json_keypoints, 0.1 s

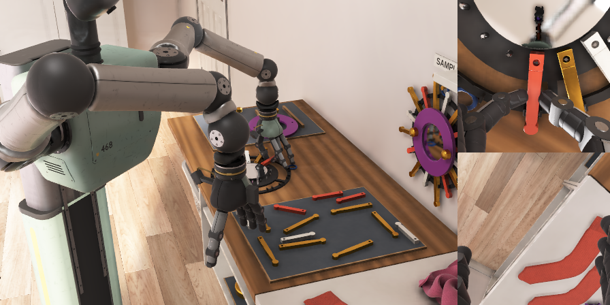R 479 -74 269, 0 0 -100, 0 100 0, 126, tips 0 -75 145, 23 74 147, 0 74 147, -23 74 147. L 105 703 24, 3 -1 -100, -99 13 -3, 9, tips 0 14 144, 23 -85 143, 0 -13 146, -23 -78 145. Base. Camera 1048 -889 939, -52 74 -43, 83 56 -4
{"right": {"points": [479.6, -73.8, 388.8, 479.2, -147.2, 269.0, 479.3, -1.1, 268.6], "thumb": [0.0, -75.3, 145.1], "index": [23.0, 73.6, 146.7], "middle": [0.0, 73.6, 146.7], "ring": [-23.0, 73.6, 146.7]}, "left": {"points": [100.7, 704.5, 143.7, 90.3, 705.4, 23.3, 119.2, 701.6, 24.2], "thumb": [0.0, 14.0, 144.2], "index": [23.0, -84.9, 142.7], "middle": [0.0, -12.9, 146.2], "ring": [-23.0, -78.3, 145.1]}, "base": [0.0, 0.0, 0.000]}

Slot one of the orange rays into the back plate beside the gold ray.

{"right": {"points": [479.4, -74.0, 388.7, 479.2, -147.3, 268.9, 479.3, -1.2, 268.6]}, "left": {"points": [100.8, 704.8, 142.8, 89.3, 706.0, 22.4, 120.3, 701.8, 23.5], "thumb": [0.0, 16.3, 144.1], "index": [23.0, -87.9, 141.4], "middle": [0.0, -13.8, 145.4], "ring": [-23.0, -78.0, 145.2]}}
